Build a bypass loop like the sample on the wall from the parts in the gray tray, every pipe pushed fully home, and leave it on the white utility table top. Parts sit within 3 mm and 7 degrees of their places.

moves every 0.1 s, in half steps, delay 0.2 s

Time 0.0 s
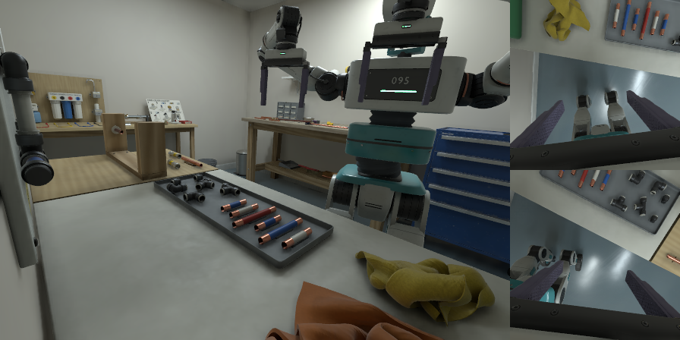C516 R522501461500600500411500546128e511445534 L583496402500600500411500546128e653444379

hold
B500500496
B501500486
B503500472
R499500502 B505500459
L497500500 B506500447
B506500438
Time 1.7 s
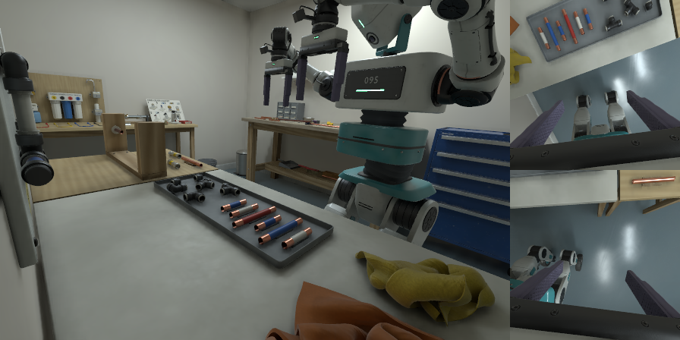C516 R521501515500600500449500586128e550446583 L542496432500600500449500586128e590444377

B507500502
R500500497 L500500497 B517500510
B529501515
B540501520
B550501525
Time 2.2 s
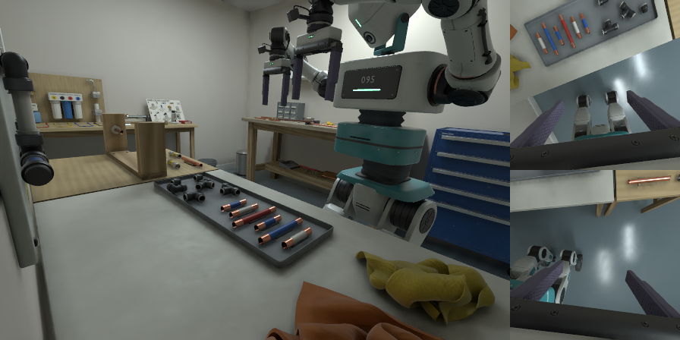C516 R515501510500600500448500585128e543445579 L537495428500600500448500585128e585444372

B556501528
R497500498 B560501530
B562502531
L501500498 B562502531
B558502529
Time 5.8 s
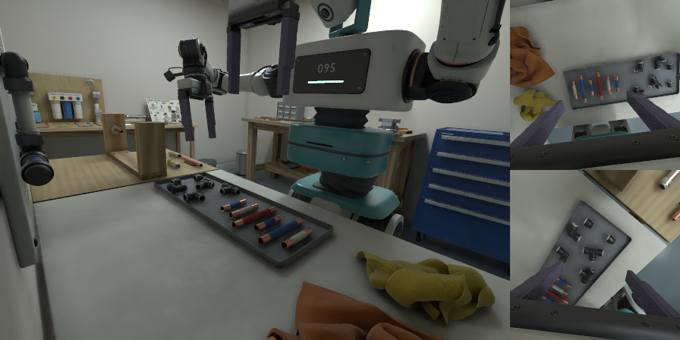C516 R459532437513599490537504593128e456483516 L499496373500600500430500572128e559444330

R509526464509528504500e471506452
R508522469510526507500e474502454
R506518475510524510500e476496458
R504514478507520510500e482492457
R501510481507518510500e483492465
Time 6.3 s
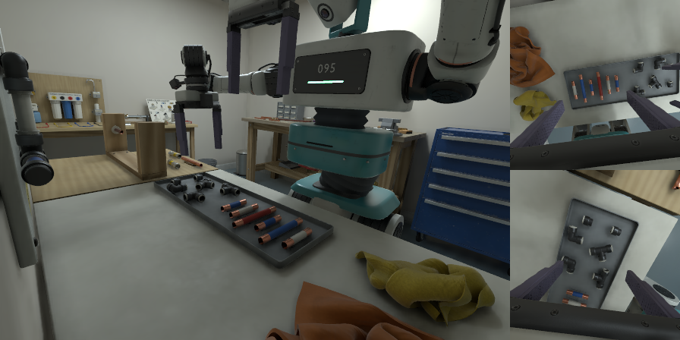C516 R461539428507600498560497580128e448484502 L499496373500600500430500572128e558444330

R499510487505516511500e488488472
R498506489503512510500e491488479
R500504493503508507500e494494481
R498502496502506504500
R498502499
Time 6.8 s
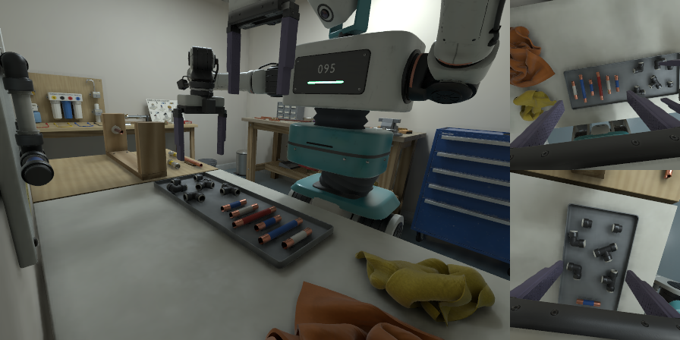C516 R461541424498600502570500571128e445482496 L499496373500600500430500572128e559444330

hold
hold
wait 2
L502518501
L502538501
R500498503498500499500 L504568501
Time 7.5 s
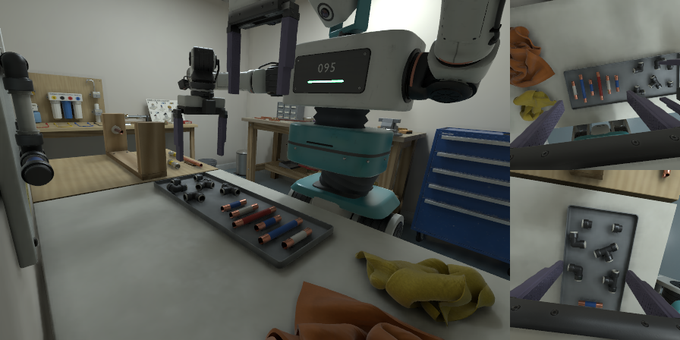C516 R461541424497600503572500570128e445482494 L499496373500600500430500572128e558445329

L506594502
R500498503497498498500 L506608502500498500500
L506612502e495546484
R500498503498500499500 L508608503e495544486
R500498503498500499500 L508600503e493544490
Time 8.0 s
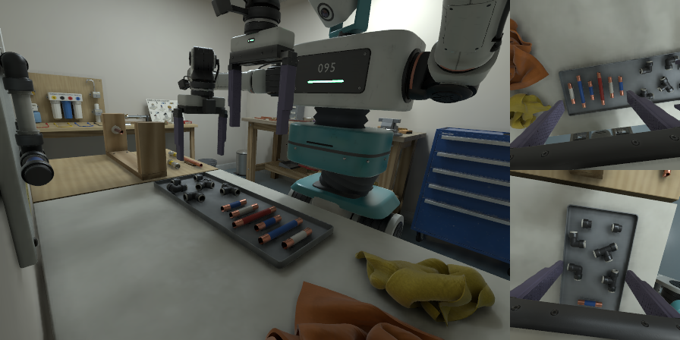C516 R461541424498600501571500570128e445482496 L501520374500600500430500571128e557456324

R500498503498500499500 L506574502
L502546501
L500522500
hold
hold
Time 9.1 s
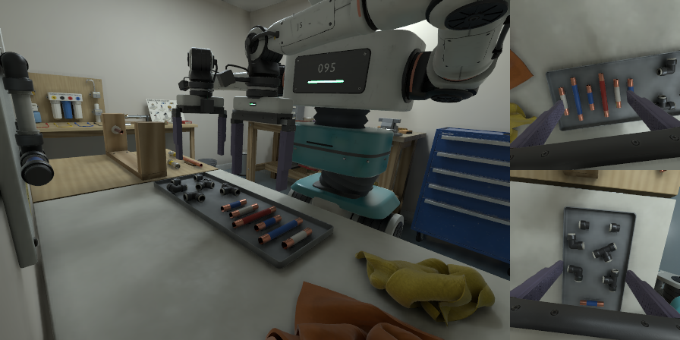C516 R459542426500600500581500558128e447482500 L503542374500600500430500571125e556465322

R451536531500606500460 L519538504500500500460
R449538532500610500460 L519538504500500500460
R451538531500608500460 L519538504500500500466
R452536529502602501460 L519536504
R464526523502580501462 L514526501
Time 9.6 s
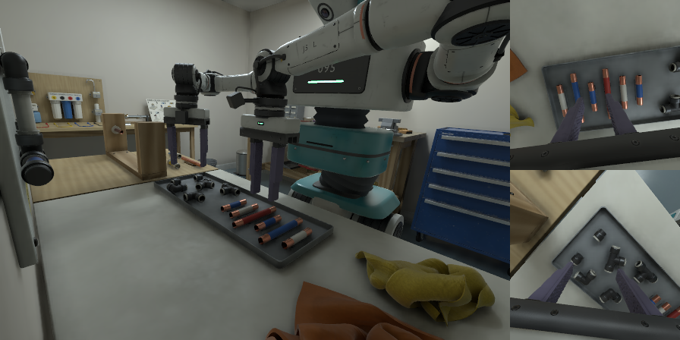C516 R446552435501600500593499464078e452484509 L508552375500600500429500571030e557470320

R478516514499552502500 L509518501e500504500
R488508506499524502500 Le499496502
hold
hold
R500500500500500500500
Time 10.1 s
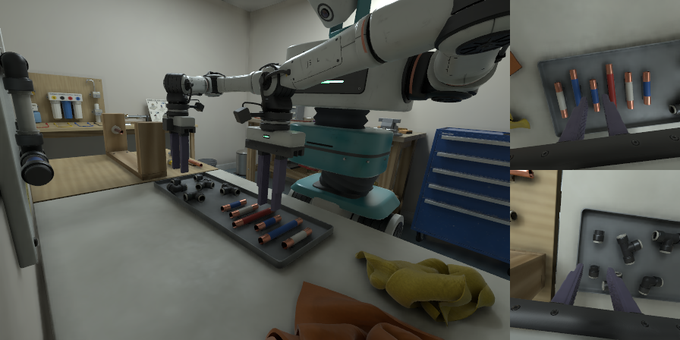C516 R440557438501600500569499428048e454484512 L510557376500600500429500571030e557471320

L500500500
hold
hold
R502510501502500501500e497494500 L500512500
R502524501 L500524500
R501536498 L500538500
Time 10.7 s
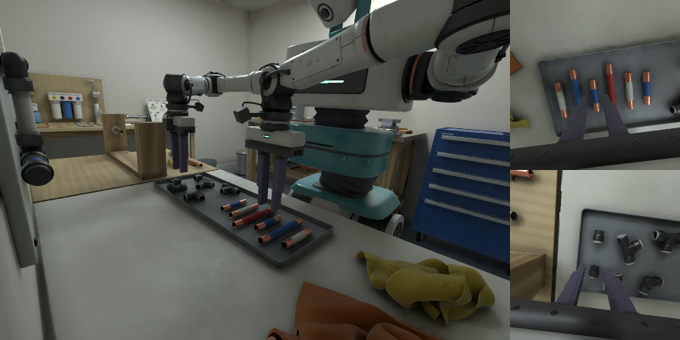C516 R440557438501600500569499428040e454484512 L510557376500600500429500571030e557471320

R502546501500498500500 L500546500
R502538501 L502540501
R502524501 L500526500
R500512500 L500512500
R500504500
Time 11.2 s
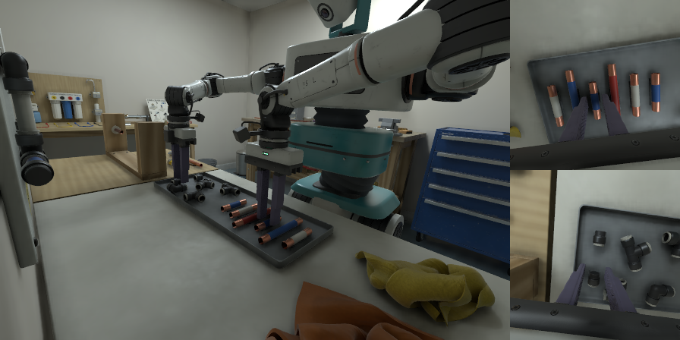C516 R440567439500600500570500428040e453485511 L510567376500600500429500571030e556478320

hold
R500498500500500500460 L500500500500500500470
hold
hold
hold
hold
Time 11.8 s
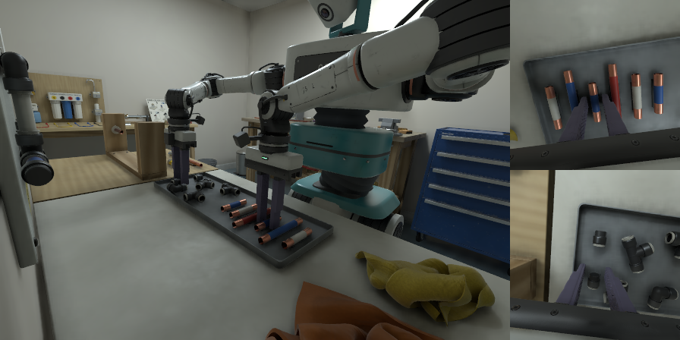C516 R440568439500600500570500428036e453485511 L510568376500600500429500571030e556478320

hold
hold
hold
R500488500 L500486500
R500472497500498500500 L500470500
R501456491500490503500 L500456497502500501500
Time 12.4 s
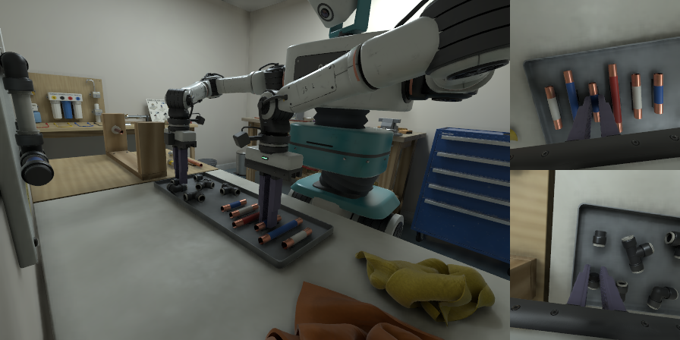C516 R440567439500600500570500428020e453485511 L510567376500600500429500571014e556478320

R506448482504476505500 L498450496505500504500
R510460463509454509500 L495460494509500509500
R514478443511432513500 L490476490512500511500
R516488430508418516500 L488488489513502512500
R517492426504414518500e473500431 L489492487512500514500
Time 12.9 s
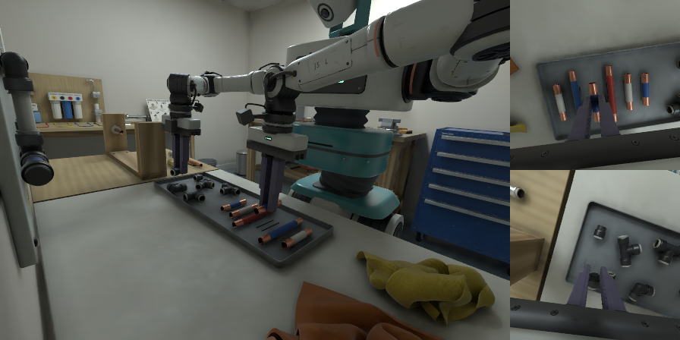C516 R442556430493600504590508457020e448485503 L509556374494600506430492571014e563474316

R519494422500412520500 L488492489512500514500e544508477
R519494420496410519500 L487492488514500515500e544508480
R520494418494410518500 L487494488515500513500e547512480
R521494416490412517500 L489494487515500513500
R524494416487412515500 L489492487514500515500
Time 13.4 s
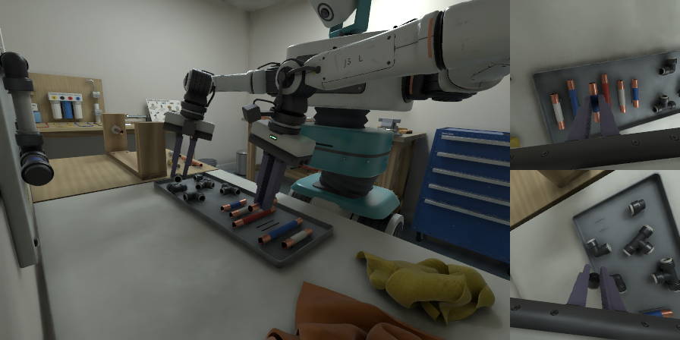C516 R447554411476597493592525531020e443485489 L506554371482597518432475569014e572476311

R528494417486410512500 L488492489514502515500
R529492415485410511500 L488492489512502514500
R531492416481410509500 L488492486513500512500
R534492419479410505500e501502496 L489492487515500513500
R535492421480412500500e498502486 L489492487514500515500
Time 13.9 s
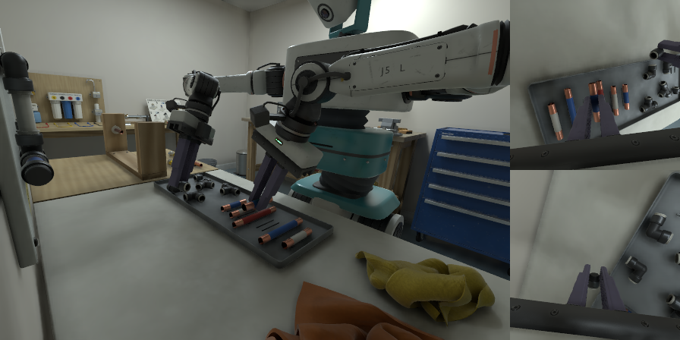C516 R454553387484591461533542584020e442487485 L503552368470590530437457565014e585481307

R534492426480416498500e496506468 L489492487512500514500
R532492432481420496500 L489492487513500512500
R536494437484426495500 L486494492512500511500
R542496439486430492500 L480496498512500511500
R547500448489448495500 L470500508509500509500
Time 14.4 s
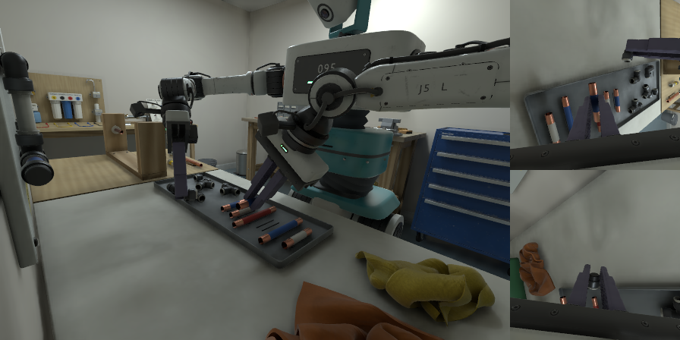C516 R464551364528581448462559571020e441490474 L499550364458580543444440558014e596487305

R550504458492470497500 L459504515
R543506472 L462506519502500501500
R529506484500496500500 L471506516
R516504492 L486504509
hold
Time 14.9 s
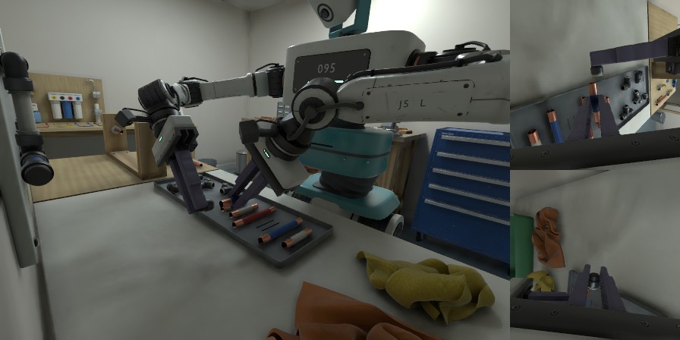C516 R475551354544577454447564555020e442495461 L490551367456577547447436555014e590490306

R502500501 L500500500
hold
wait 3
R499498502
R502498504501502498500 L500500500499500502500
R507498507 Le501490498
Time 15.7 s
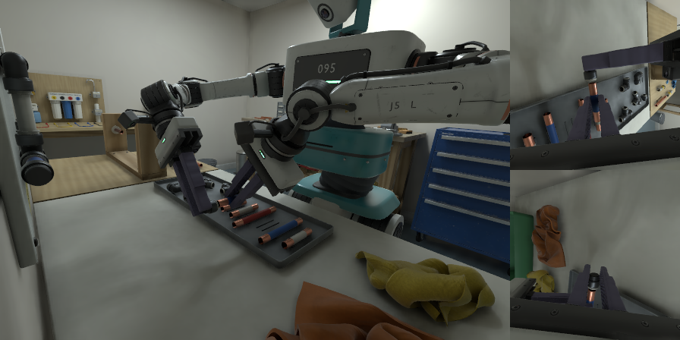C516 R477552354544577454446564555020e442495460 L489551368455576546447436555014e588490307

R512500511
R515500516
R519500518501500498500
R519500518
R514500515
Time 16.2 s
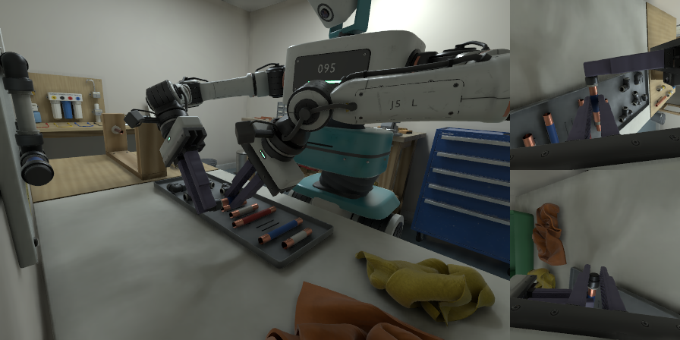C516 R480551357544577454447564556020e442495463 L489551368455576546447435555014e588489307

R509500509
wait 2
R502500501
hold
R500500500
R500500500500500500518
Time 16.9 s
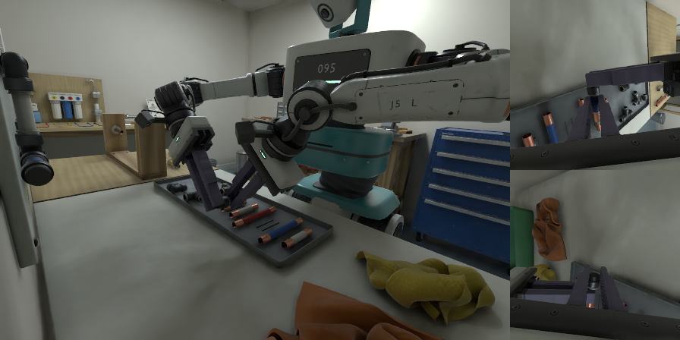C516 R482551359545577454448564556020e442495464 L489551368455576546447435555014e588489307

hold
hold
hold
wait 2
R487486511
R477470525
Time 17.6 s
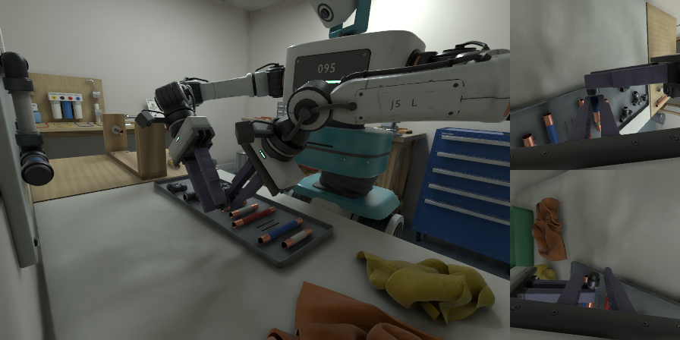C516 R482551359545577454448564556038e442495464 L489551368455576546447435555014e588489307

R465460551503496502500
R456458574507492507500e496464556
R455474603512486514500
R459494628518480520500
R463506636520476524500
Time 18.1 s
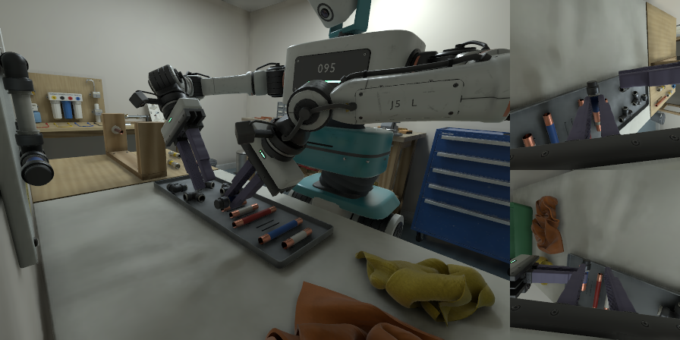C516 R472543376542582461441558556038e441488478 L489551368455576546447435555014e588489307

R467514634521474525500
R471520629520474527500
R475526623519474528500
R482532618519474528500
R485536613516474529500
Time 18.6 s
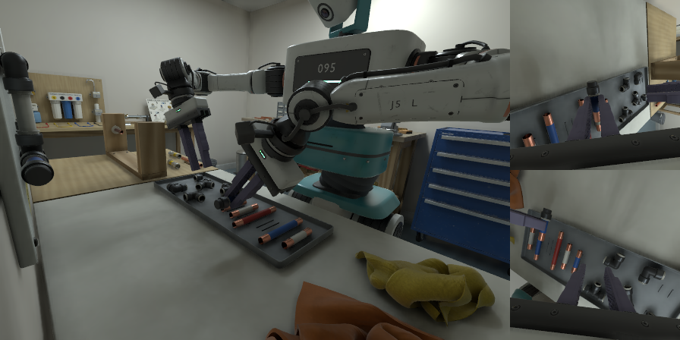C516 R464546409529594482420534549038e445484495 L489551368455576546447435555014e588489307

R488538605513476529500
R492536593512478528500
R498528568509482521500
R501520540505488514500 L500500497
R502512518
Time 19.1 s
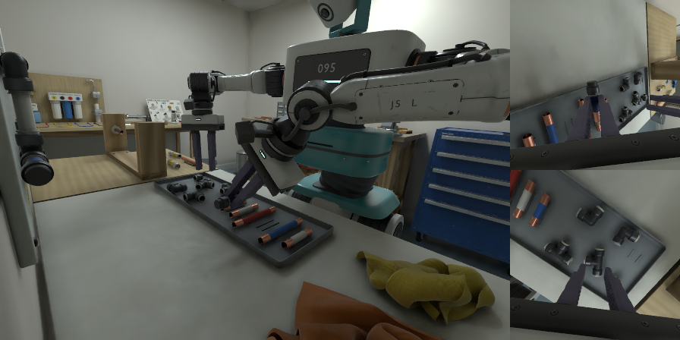C516 R461556439503600498405503530038e455482515 L489551368455576546447435555014e588489307

hold
R500500500503500500500
hold
hold
R500510500
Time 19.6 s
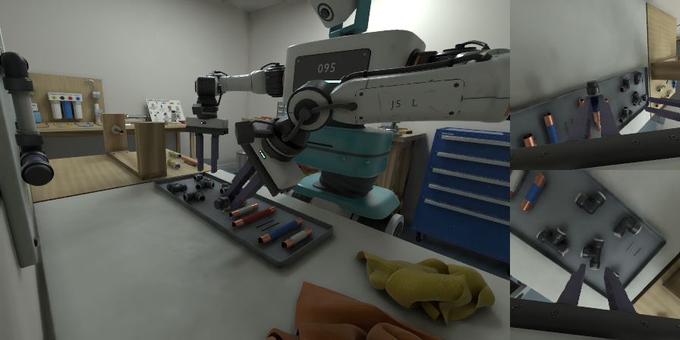C516 R462557441500600500404500528038e456482516 L489551368455576546447435555014e588489307

R501524498499500502500
R500538497
R501546498
R500538500
R500524500
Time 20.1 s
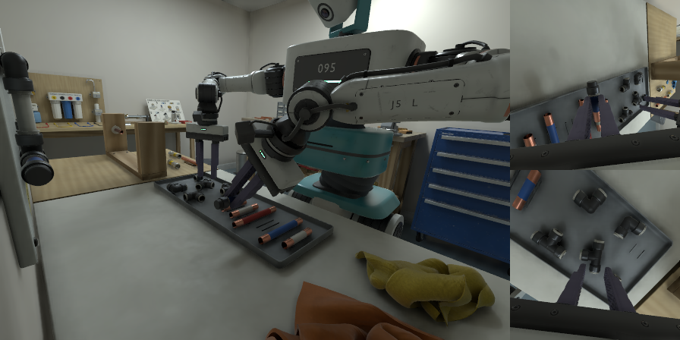C516 R462565441500600500404500528038e455484515 L489551368455576546447435555014e588489307

R500512500
hold
hold
R500500500500500500462
hold
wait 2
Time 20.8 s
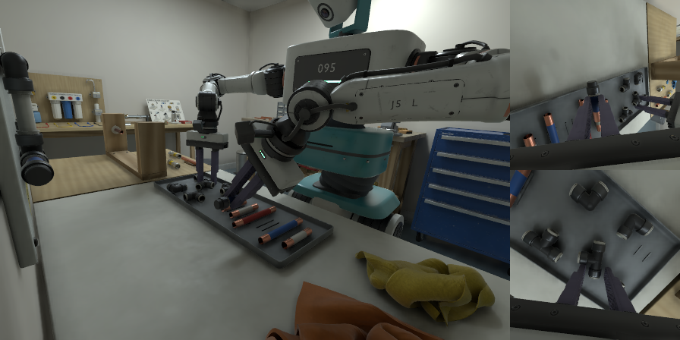C516 R462568441500600500404500528038e455485514 L489551368455576546447435555014e588489307

hold
hold
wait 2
R500484500
R504466498
R515452486497504493500
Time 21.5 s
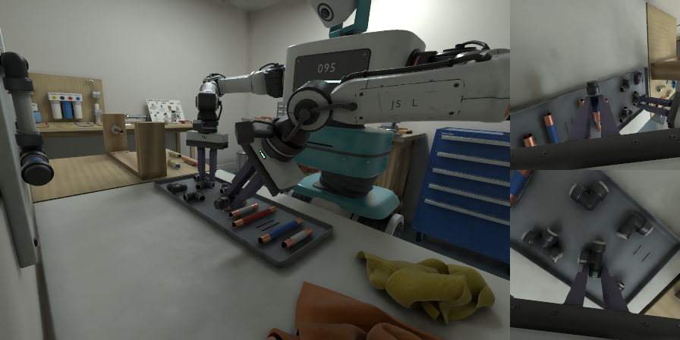C516 R462568441500600500404500528025e455485514 L489551368455576546447435555014e588489307

R531446471495510486500
R557458445492518477500e477494471
R579474424489526467500e471500454
R588482413484530464500e474504457
R591486408480530463500 L499500502
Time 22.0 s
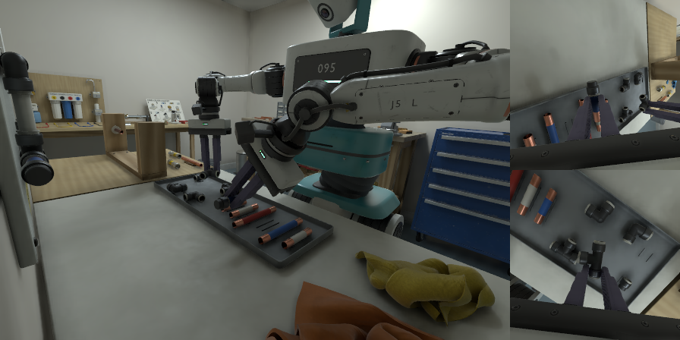C516 R471556432512599494408514538025e451483508 L489551368455576546447435555014e588489307

R591484405475530462500 L500498503
R590484402474532464500
R585486403473530468500
R578488409476526472500 L500500500500500497500
R565494416481518482500
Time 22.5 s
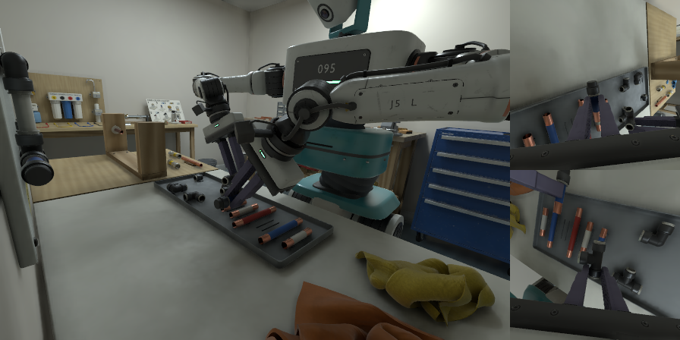C516 R496552406539586468433550555025e446488497 L489551368455576546447435555014e588489307

R549500429488510489500e486524433
R532504449e489514443
R518506468
R506504485
hold
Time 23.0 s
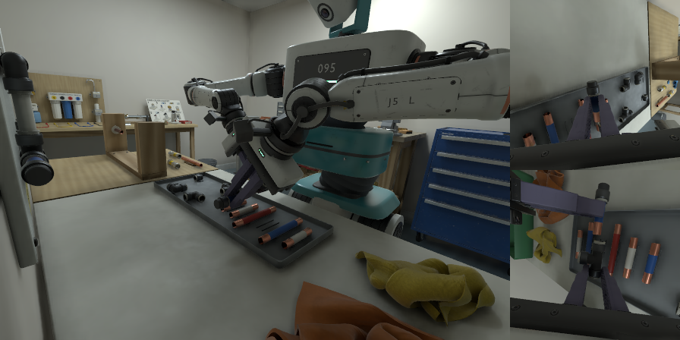C516 R510552387545577454446564555025e443494482 L489551368456577546446436555014e587489307

hold
hold
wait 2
R500500500500502500500
L503500502
L506500505499498502500
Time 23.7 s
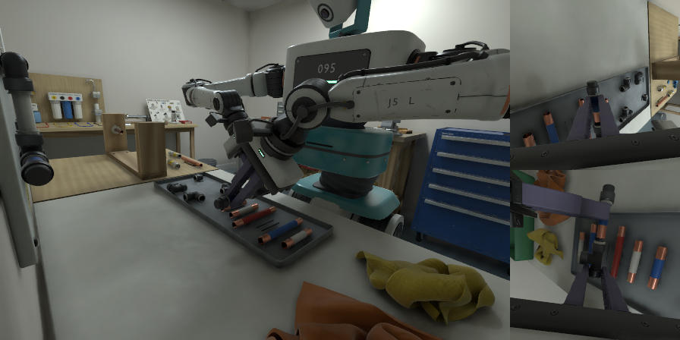C516 R510552386544577454447564555025e443494482 L489551368456577546446436555014e587489307

R500498500499502502500 L510500510500500500500
L512500514
L514500518
R496496499497502500500 L516502519501502498500
L516504519504504498500
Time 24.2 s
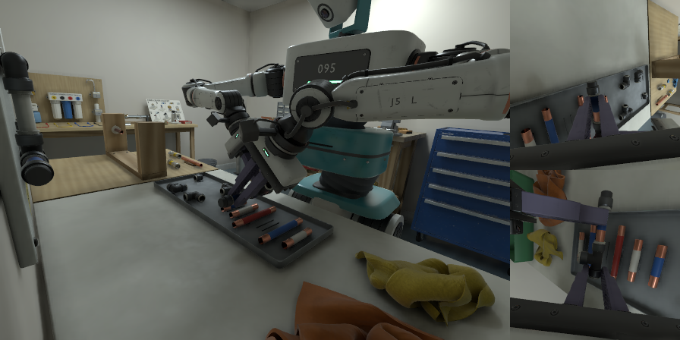C516 R511552386544577453447564556025e443494482 L491551370455577545446436555014e588489307

L516504519
hold
hold
hold
L509504511
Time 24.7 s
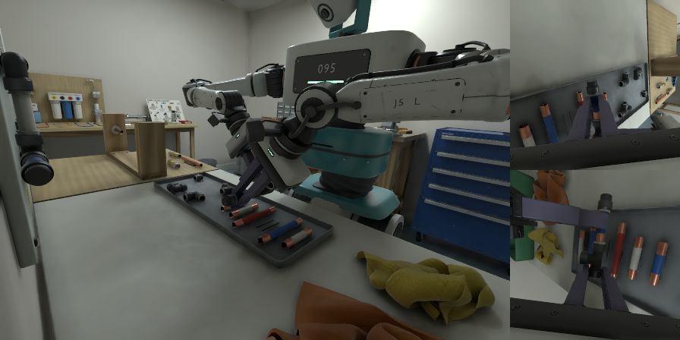C516 R511552387544576453448564556025e443494483 L493551372455577546447436555014e589489306

R489498492496502505500 L511502513
L514502515
L516502519502504497500
R487496491496502502500 L518504523
L521504525
L524502528
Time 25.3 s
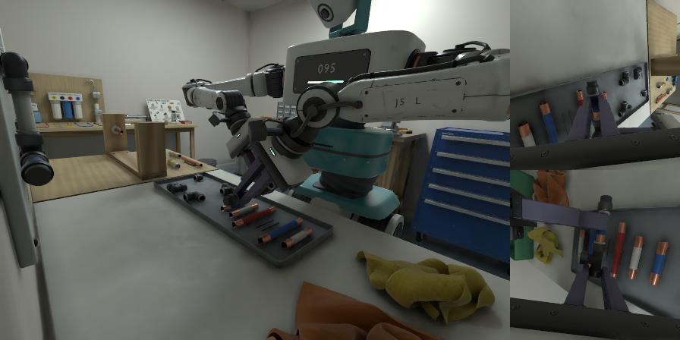C516 R512552387544577454447564555025e443494483 L494551373455577546447436555014e590489306

L524502525
L521504522
L518504520
L516504522504506495500
L515504521
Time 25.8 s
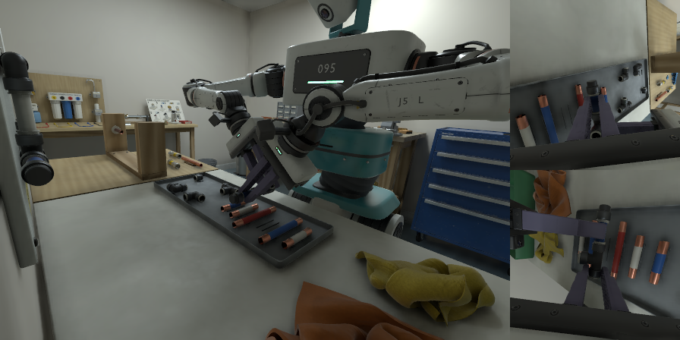C516 R512552388545576454447564555025e443494483 L497551375454577545447436555014e591489306

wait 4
R482498484 L516504519
R482498484495506506500 L518504520
hold
L518504523505506494500
L518504523
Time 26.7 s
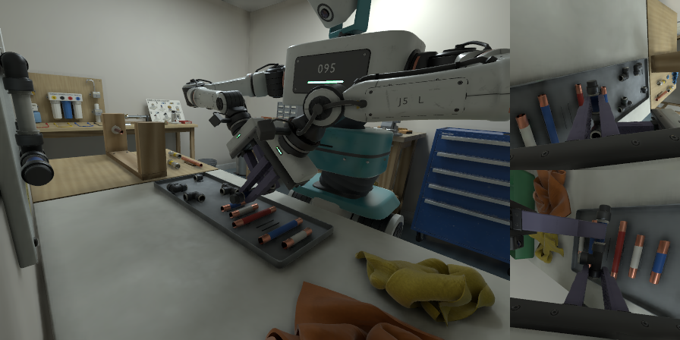C516 R512552388544577454447564555025e443494482 L497551376455577545447436555014e591489306

L518504523
hold
hold
hold
R482498487 L514504518
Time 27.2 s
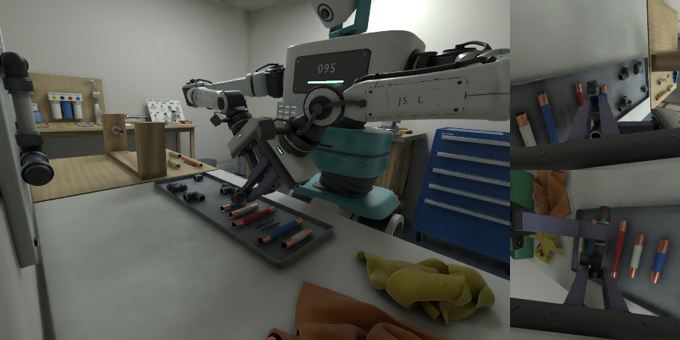C516 R513552388544577454447564555025e443494482 L497551376455577545447436555014e591489306

R484498488 L513504517
R489498492 L509504511
R492498497 L503502507
R496496499 L502502504
R497496500 L500504500501502498515
R498498499
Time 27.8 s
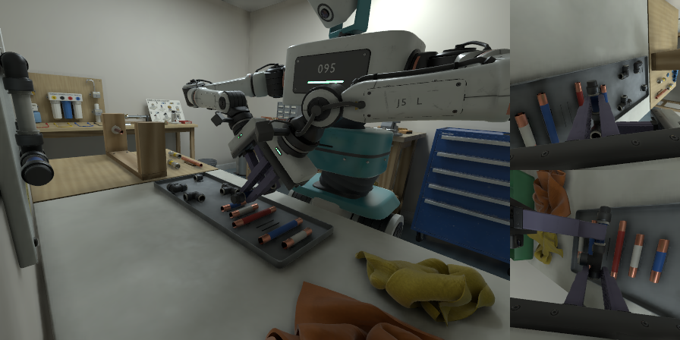C516 R513552388543577452447564555025e443495483 L497551376457577547447436555014e590489306

hold
hold
hold
hold
hold
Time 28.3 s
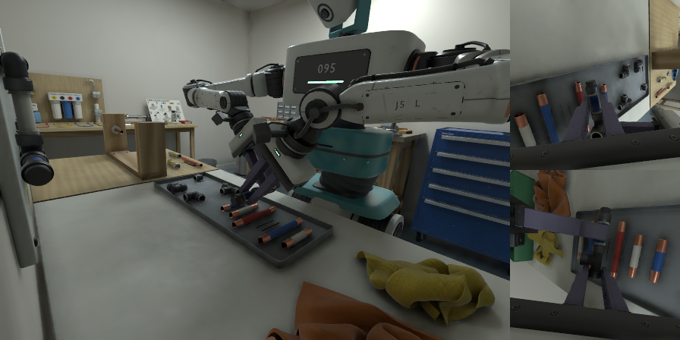C516 R512552388542577451447564555025e443495483 L497552376458577548446436555029e590489306

hold
L509490491
L518482481
L524476473
R496500499500504500500 L528472468e544478494
R480502493505516504500 L527478473e540482497
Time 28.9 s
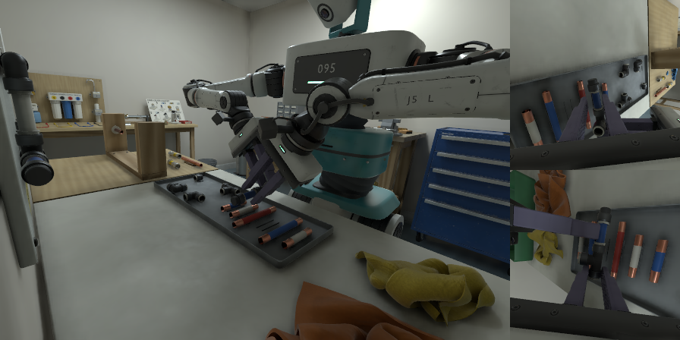C516 R512552388542577451447564555025e443495483 L501548372457577548447436555029e596488306

R461504486510530510500 L521488481
R439506478518546513500 L515496486
R421506473523560512500 L513502492497500498500
R412506471527568510500 L520510500490500493500
R414508475531570508500 L528516506482498487500
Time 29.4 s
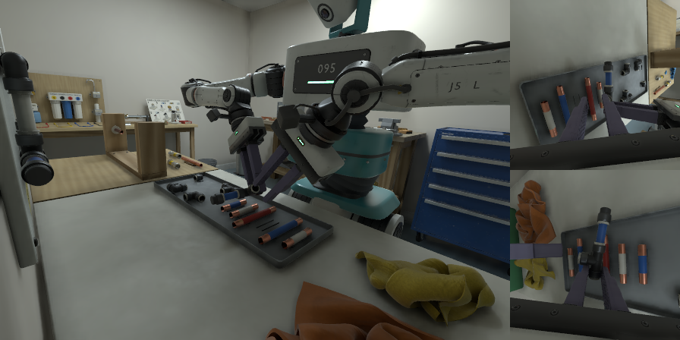C516 R499553383518586452466551579025e442494476 L506545367458578547446437556029e603485305

R414508475531570505500e500484421 L536522511472496480500
R418508477532570501500e503482428 L545528516464496474500
R421506480531572495500 L548530520460496473500
R424504479529570491500 L545528523460496473500
R428504480525566489500 L540524524463496473500
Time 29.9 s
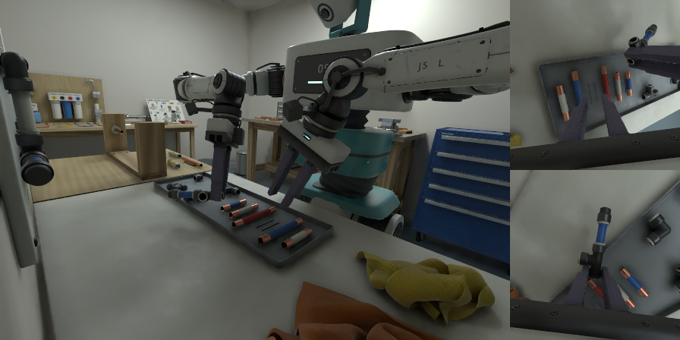C516 R478555377493597476521525595025e442492459 L516551370471592526436462567029e595479305

R435504480522560486500 L536522521466496475500
R453502483515546489500 L526516519474496481500
R471502489509530494500 L517510515484498488500
R486500495504514498500
L503500502498500499500
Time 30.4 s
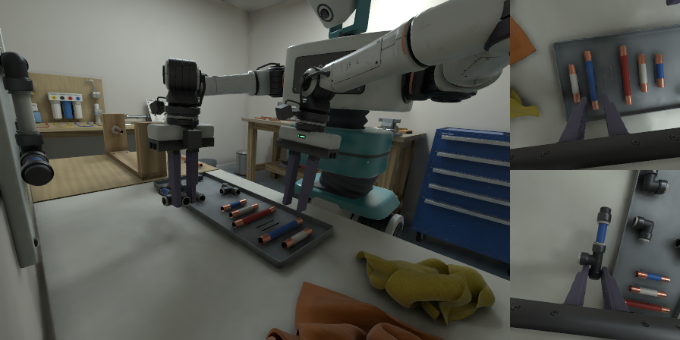C516 R461557373499600500569500572025e445491446 L525557376491599494429498571029e567472314

hold
hold
R499508502 L500510500
R499518502 L500520500
R498532499 L500528500e494512501
